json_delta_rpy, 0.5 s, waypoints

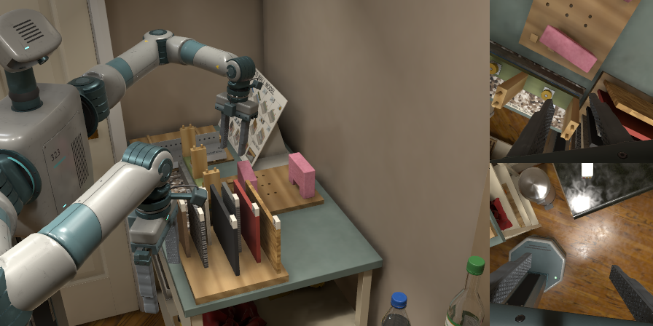R 439 -282 380, 0 0 -100, 0 -100 0, 128. L 406 488 244, -12 -7 -99, 90 -42 -8, 58. Base. Camera 785 -1100 1146, -18 84 -51, 98 19 -4

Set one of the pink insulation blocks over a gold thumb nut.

{"right": {"position": {"x": -0.3, "y": -0.1, "z": 0.0}}, "left": {"position": {"x": 22.9, "y": 58.9, "z": -48.6}, "rotation": {"roll": 4.0, "pitch": -5.8, "yaw": 37.8}}, "base": {"forward": -0.1, "left": 0.1, "turn_left": 0.0}}
